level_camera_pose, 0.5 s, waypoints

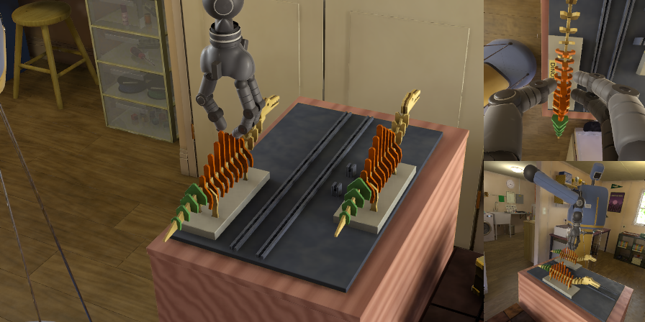R -60 747 1337, 0 100 0, 88 0 -47, 23, tips 0 -23 177, 15 22 178, -15 22 178. Base. Camera 927, -3 53 85, 100 5 0
R485687584500600500588500453023t500500500i500500500m500500500 B500500500

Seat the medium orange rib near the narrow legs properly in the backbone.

R485695584499600500589501454023
